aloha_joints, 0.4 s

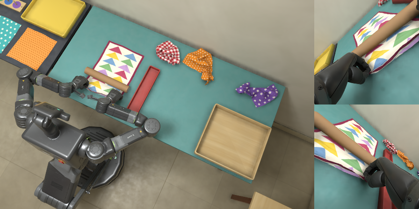R joints 85 41 -81 138 44 -99 90, 411 -105 40, 3 0 -100, 100 -1 3, 0, tips 16 54 118, 20 58 125, 3 56 124, -12 54 122, -27 55 109. L joints 69 42 -72 139 33 -101 81, 407 117 13, 4 0 -100, -100 2 -4, 0, tips 15 -50 119, 22 -54 124, 4 -53 122, -12 -54 122, -28 -55 109. Torso joints 185. Base. Camera 71 -559 1626, 25 11 -96, 43 -90 1
[1.206, 0.734, -1.248, 2.422, 0.575, -1.764, 1.410, 0.00, 0.015, -0.050, 0.119, 0.022, -0.054, 0.124, 0.004, -0.053, 0.122, -0.012, -0.054, 0.122, -0.028, -0.055, 0.109, 1.485, 0.708, -1.416, 2.400, 0.759, -1.736, 1.573, 0.00, 0.016, 0.054, 0.118, 0.020, 0.058, 0.125, 0.003, 0.056, 0.124, -0.012, 0.054, 0.122, -0.027, 0.055, 0.109, 0.185, 0.000, 0.000, 0.000]

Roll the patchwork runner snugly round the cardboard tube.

[1.203, 0.732, -1.251, 2.417, 0.575, -1.763, 1.409, 0.00, 0.019, -0.070, 0.108, 0.020, -0.039, 0.118, 0.005, -0.047, 0.121, -0.012, -0.052, 0.122, -0.027, -0.054, 0.109, 1.486, 0.707, -1.416, 2.400, 0.761, -1.737, 1.573, 0.00, 0.019, 0.068, 0.109, 0.020, 0.042, 0.118, 0.004, 0.050, 0.121, -0.012, 0.054, 0.122, -0.027, 0.055, 0.109, 0.185, 0.000, 0.000, 0.000]
